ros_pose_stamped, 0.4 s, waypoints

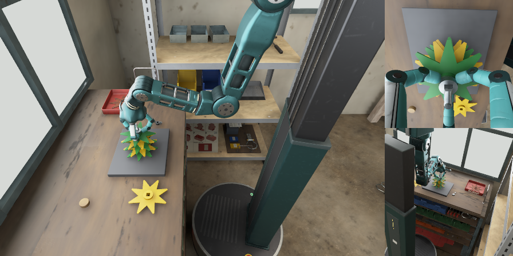R 473 74 918, 0 0 -100, -97 25 0, 28, tips 0 -24 135, 19 11 135, -19 11 135. Base. Camera 118 628 1518, 17 -72 -67, -97 -23 0
pose: {position: {x: 0.4728, y: 0.0740, z: 0.9176}, orientation: {x: -0.611, y: 0.792, z: 0.000, w: 0.002}}
gripper: {position: 0.0283}
thumb: {thumb_x: 0.0000, thumb_y: -0.0240, thumb_z: 0.1352}
index: {index_x: 0.0190, index_y: 0.0110, index_z: 0.1352}
middle: {middle_x: -0.0186, middle_y: 0.0107, middle_z: 0.1354}
base: {forward: 0.0000, left: 0.0000, turn_left: 0.000}

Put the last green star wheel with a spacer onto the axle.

pose: {position: {x: 0.4724, y: 0.0738, z: 0.9291}, orientation: {x: -0.611, y: 0.792, z: 0.000, w: 0.002}}
gripper: {position: 0.0326}
thumb: {thumb_x: 0.0000, thumb_y: -0.0261, thumb_z: 0.1352}
index: {index_x: 0.0214, index_y: 0.0122, index_z: 0.1356}
middle: {middle_x: -0.0209, middle_y: 0.0119, middle_z: 0.1357}
